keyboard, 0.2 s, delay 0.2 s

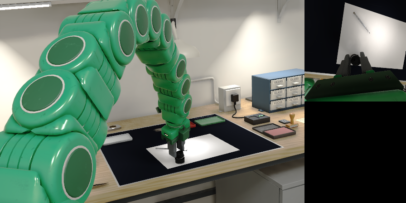R 48 464 1090, -1 92 38, 73 -26 64, 31. Camera 1291, -2 25 97, 100 8 0

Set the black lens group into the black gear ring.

> a1 e2 j1 x9
